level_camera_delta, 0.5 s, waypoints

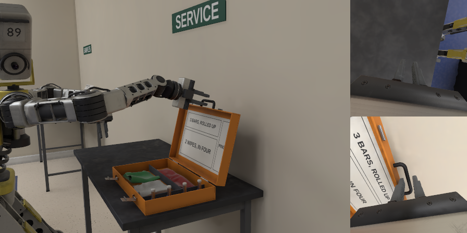R 110 132 1238, 86 30 42, 28 -95 13, 22. L -374 342 1615, 17 93 -33, -91 2 -41, 19. Base. Camera 450, 0 16 99, 100 3 0

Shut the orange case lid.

R514505506500500500500 L500501500 B500500500
